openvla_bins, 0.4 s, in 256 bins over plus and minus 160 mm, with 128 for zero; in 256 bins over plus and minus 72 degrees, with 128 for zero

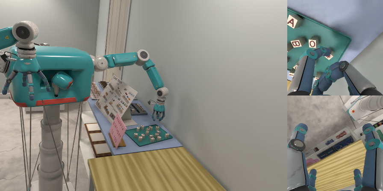R -432 -20 804, -15 93 34, 80 -8 59, 126, tips 0 -73 123, 72 0 123, 0 72 123, -72 0 123. L 100 177 1588, -15 93 34, -24 -37 90, 0, tips 0 -24 80, 20 0 124, 0 5 96, -20 0 123. Base. Camera 759, 15 -93 -34

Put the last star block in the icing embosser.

128 128 128 128 128 128 255 128 128 128 128 128 128 128 128 128 128 128 128 133 148 116 128 129 129 0 128 128 128 128 128 128 128 128 128 128 128 128 128 128 128
